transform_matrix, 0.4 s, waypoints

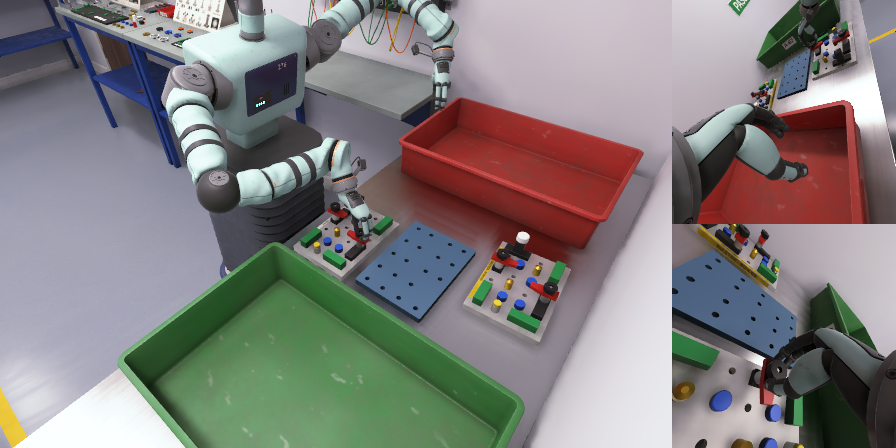R 515 -103 78, 0 0 -100, 94 -33 0, 25, tips 13 20 105, 20 57 106, 5 58 106. L 424 379 218, 0 0 -100, -67 74 0, 50, tips 13 -8 104, 20 -70 105, 5 -71 105. Base. Camera 979 -692 783, -50 54 -67, 75 66 -3
right matrix: 0.332 0.943 0.002 0.515 0.943 -0.332 0.000 -0.103 0.000 0.002 -1.000 0.078; gripper: 0.025; thumb: 0.013 0.020 0.105; index: 0.020 0.057 0.106; middle: 0.005 0.058 0.106
left matrix: -0.738 -0.675 0.003 0.424 -0.675 0.738 -0.001 0.379 -0.002 -0.003 -1.000 0.218; gripper: 0.050; thumb: 0.013 -0.008 0.104; index: 0.020 -0.070 0.105; middle: 0.005 -0.071 0.105
base: 0.000 0.000 0.000

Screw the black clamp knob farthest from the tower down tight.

right matrix: -0.478 0.878 -0.001 0.514 0.878 0.478 -0.003 -0.103 -0.002 -0.002 -1.000 0.078; gripper: 0.035; thumb: 0.012 0.016 0.105; index: 0.020 0.063 0.106; middle: 0.005 0.063 0.106
left matrix: -0.738 -0.674 0.000 0.423 -0.674 0.738 -0.004 0.378 0.003 -0.003 -1.000 0.218; index: 0.020 -0.071 0.105
